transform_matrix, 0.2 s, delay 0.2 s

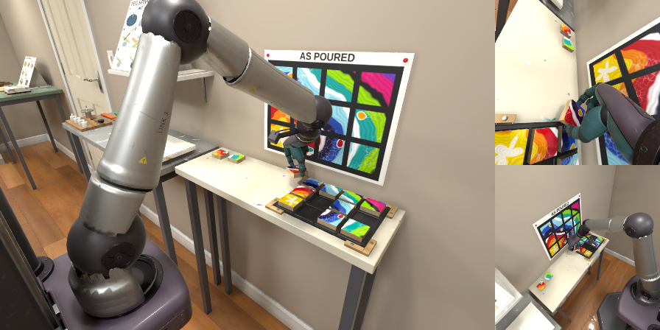R 600 -12 64, 18 -10 -98, 45 89 0, 29, tips 15 16 124, 15 76 125, 7 45 63, -10 43 55, -22 42 51. Base. Camera -20 -402 437, 64 62 -45, 69 -73 -2
matrix: -0.872 0.454 0.182 0.600 0.443 0.891 -0.097 -0.012 -0.206 -0.004 -0.978 0.064; gripper: 0.029; thumb: 0.015 0.016 0.124; index: 0.015 0.076 0.125; middle: 0.007 0.045 0.063; ring: -0.010 0.043 0.055; little: -0.022 0.042 0.051
base: 0.000 0.000 0.000

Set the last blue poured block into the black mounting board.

matrix: -0.535 0.838 0.110 0.576 0.819 0.546 -0.176 -0.066 -0.208 -0.004 -0.978 0.064; gripper: 0.014; thumb: 0.016 0.030 0.122; index: 0.016 0.062 0.123; little: -0.021 0.041 0.052
